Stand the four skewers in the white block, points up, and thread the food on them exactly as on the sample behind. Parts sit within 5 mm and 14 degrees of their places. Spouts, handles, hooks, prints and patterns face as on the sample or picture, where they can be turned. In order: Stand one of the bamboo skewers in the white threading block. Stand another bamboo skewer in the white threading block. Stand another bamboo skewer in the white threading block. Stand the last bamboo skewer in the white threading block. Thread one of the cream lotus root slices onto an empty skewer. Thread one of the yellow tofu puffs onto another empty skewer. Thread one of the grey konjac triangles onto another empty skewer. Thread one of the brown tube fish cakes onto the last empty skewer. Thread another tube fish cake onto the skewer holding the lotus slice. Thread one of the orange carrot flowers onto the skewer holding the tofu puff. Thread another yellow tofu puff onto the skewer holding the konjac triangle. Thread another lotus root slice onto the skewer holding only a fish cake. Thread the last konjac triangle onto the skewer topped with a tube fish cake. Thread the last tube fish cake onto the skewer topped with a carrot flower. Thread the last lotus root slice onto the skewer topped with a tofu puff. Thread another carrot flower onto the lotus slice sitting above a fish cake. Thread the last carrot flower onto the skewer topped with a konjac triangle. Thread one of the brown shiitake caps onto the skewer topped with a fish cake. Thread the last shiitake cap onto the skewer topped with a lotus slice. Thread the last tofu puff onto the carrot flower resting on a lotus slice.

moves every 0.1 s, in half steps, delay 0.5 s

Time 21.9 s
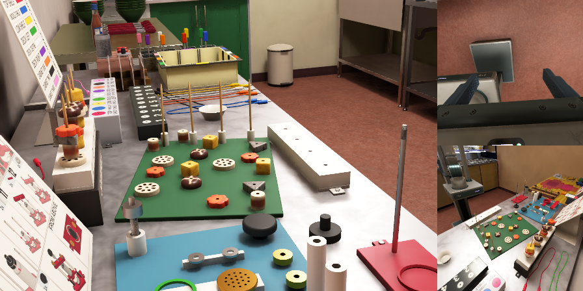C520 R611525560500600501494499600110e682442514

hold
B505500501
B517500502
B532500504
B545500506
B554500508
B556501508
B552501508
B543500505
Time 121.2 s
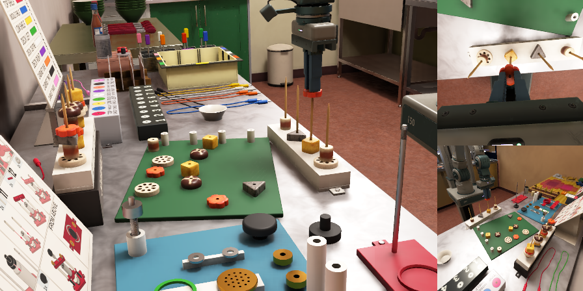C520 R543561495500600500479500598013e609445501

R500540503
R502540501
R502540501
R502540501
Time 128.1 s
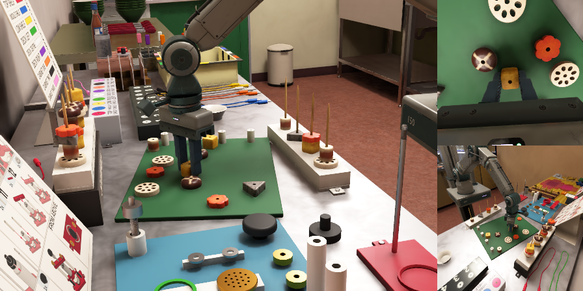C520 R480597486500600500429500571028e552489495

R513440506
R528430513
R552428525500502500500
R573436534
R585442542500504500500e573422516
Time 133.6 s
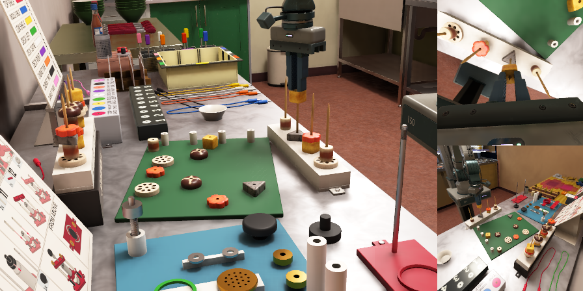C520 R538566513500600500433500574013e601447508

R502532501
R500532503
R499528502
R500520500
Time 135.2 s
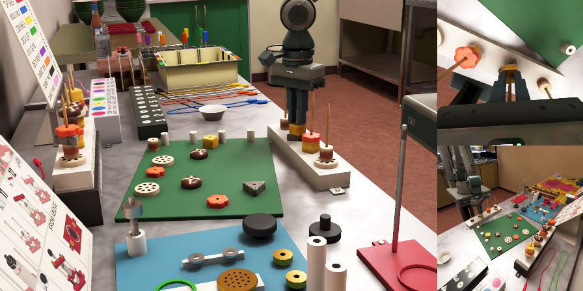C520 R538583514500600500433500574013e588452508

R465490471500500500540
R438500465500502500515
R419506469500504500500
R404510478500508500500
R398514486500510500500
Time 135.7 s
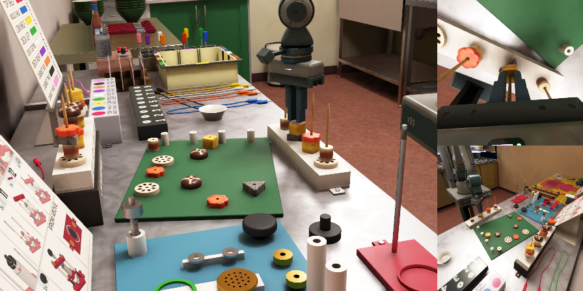C520 R537581512500600500433500574043e589452508

R395514492499510502500e435550485
R396514494499510502500
R399514494500510500500
R396516494502512501500
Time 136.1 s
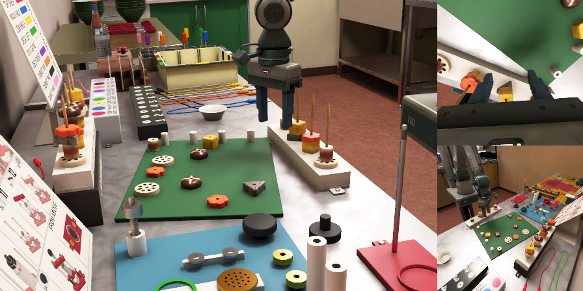C520 R517582506501600500436500577058e579458504

R396516494500512503500
R397514493499510502500
R403514495499508502500
R410514496500506503500
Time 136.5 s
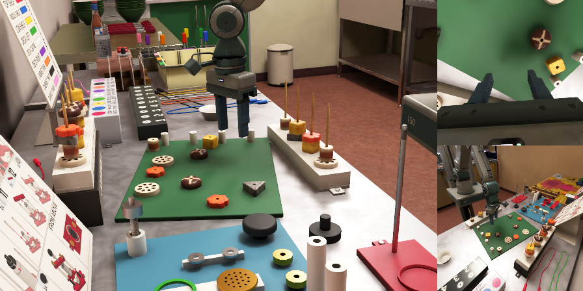C520 R497585505501600500442501581058e565470502

R430510497
R453504497500502500500
R477500499
R493500499
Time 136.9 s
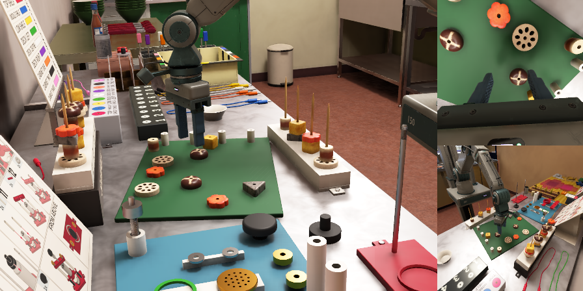C520 R473589503501600500449501586058e552487501

hold
hold
R500510500500498500497
R500522500500498500496
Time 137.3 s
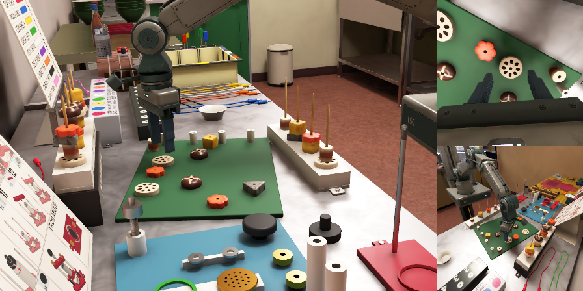C520 R464590503501600500450500586058e546498501

R500532500
R500534500499500502497
R500532500
R500524503
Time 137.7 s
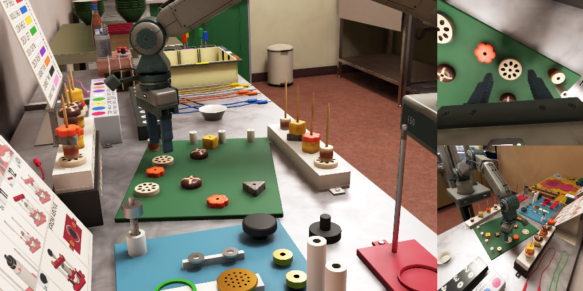C520 R464590503501600500449500586057e546499501

hold
R500502500
R501500498500500500497
hold
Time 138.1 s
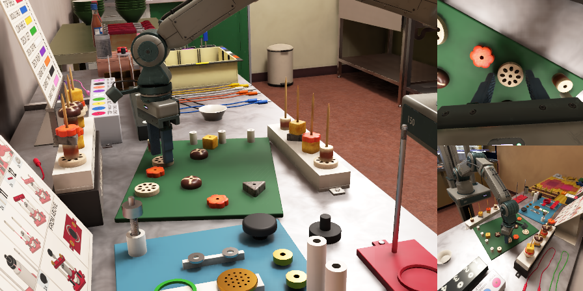C520 R464598503500600499449501586051e544502502

R500500500500500500497
hold
R500500500500500500497
hold
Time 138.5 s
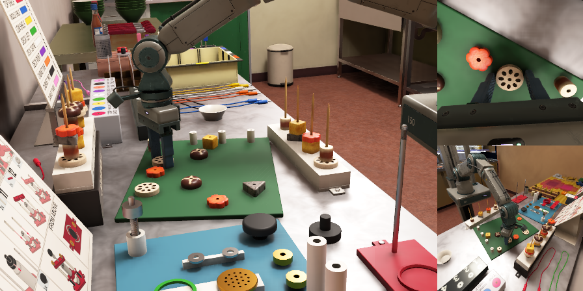C520 R464599503500600499449501586048e544503502

hold
hold
R500484500
R502464501
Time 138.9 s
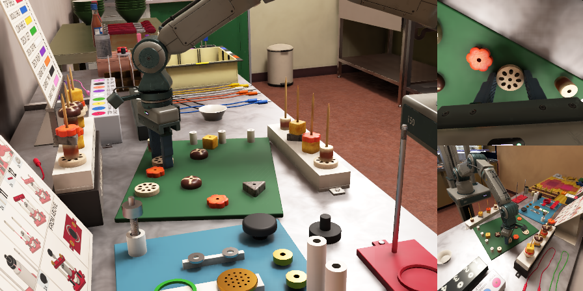C520 R464599503500600499449501586043e544503502

R511442506502502501500
R524432512502504501500
R549434522500508500500
R573442534500512497500
R585448542500516497500
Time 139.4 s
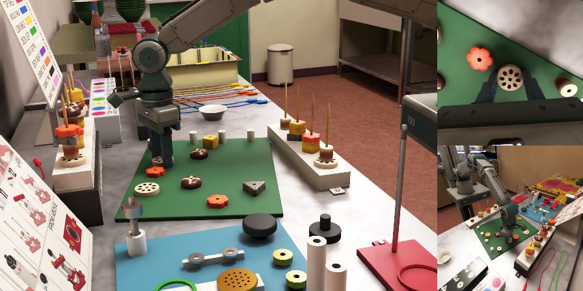C520 R465595503500600499449501586043e545501502

R588452541500518500500
R591454541500518500500
R591454541500520500500
R588456541501520498500
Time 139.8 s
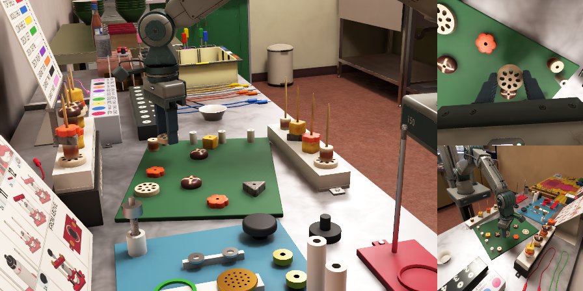C520 R472583506500600500453500588043e554484503

R588456541500520497500
R589456543500518497500
R589456543500516500500
R586460540500514500500
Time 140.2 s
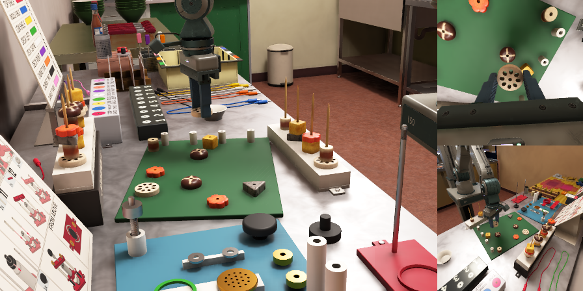C520 R494572516499600500467500594043e569466506

R579466536501512498500
R561478530
R540490520
R520496511
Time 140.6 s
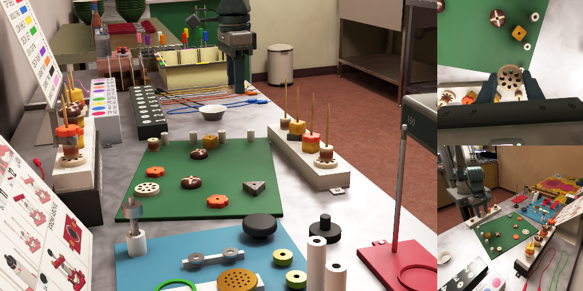C520 R511563524500600500479500598043e585454509

R506500502498500499500
R500500500
hold
hold
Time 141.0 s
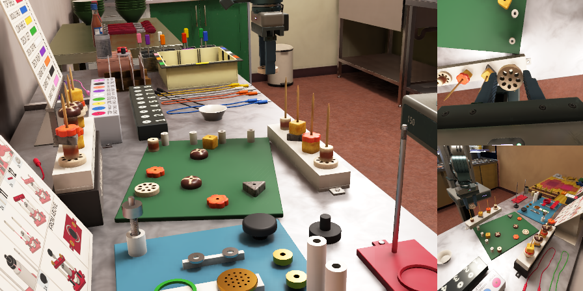C520 R527557532499600500486500599043e597448510

hold
R516504503
R531510507
R533516507
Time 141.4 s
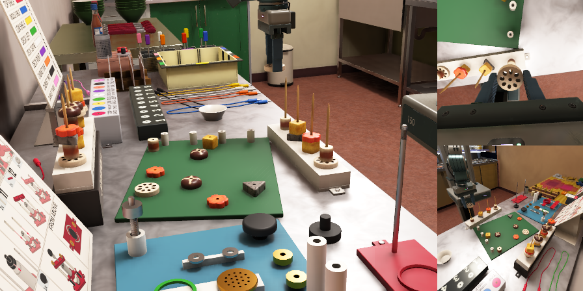C520 R528557532500600500486500599043e597448510

R523520503
R512522502
R504520501
R500520500
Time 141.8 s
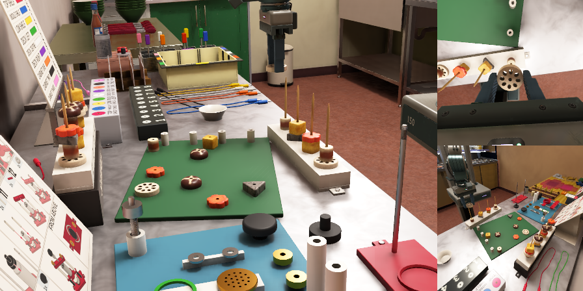C520 R531558533500600500485500599043e599448511

R500518500500500500510
R500512500
hold
hold
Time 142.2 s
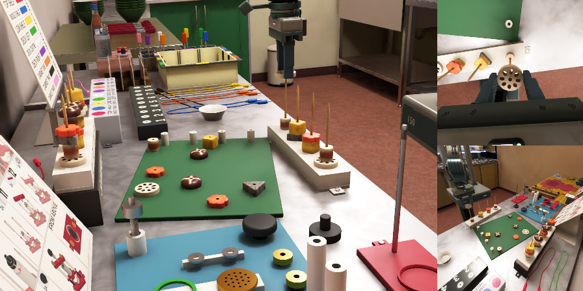C520 R535562533500600500486500599043e599448511

R501498498
R500488500
R500476500
R502470501
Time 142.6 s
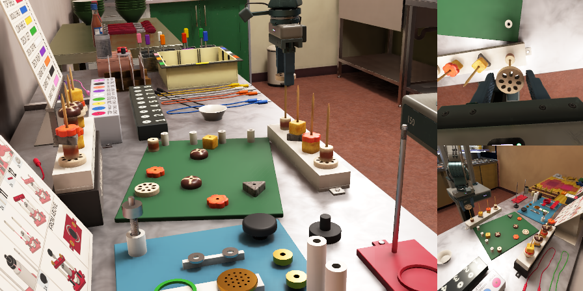C520 R534565533500600500486500599053e597448511

R502472501
R500482500
hold
hold
hold
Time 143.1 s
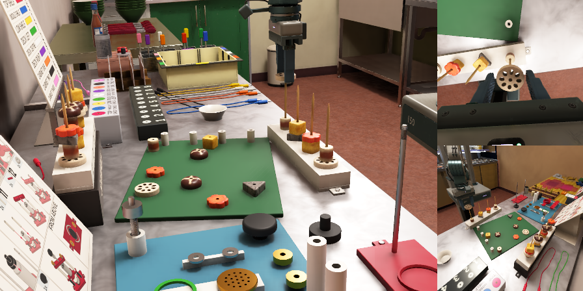C520 R535562533500600500486500599053e600447511

R500500500500500500460
hold
hold
hold
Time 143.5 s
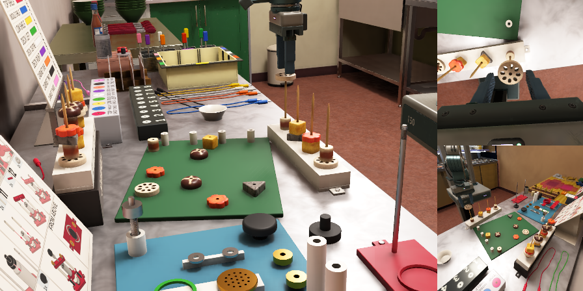C520 R535558533500600500486500599053e601447511

hold
hold
R500504500
R500512500
R500518500
